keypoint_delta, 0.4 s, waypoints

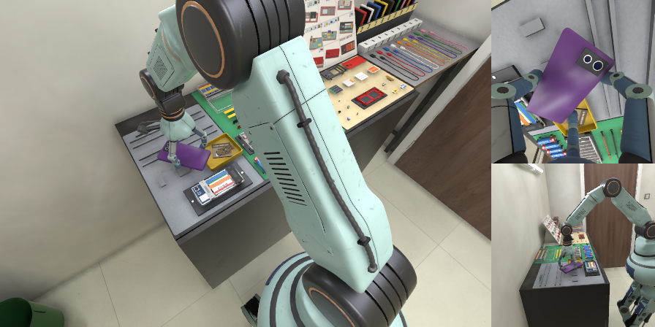R -187 588 463, 0 100 0, 26 0 97, 92, tips 0 -59 147, 46 27 147, -44 25 147. Camera 643, 0 82 57, 100 0 0

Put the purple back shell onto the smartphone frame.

R549499452549500514452500487t500512500i498491500m500494500
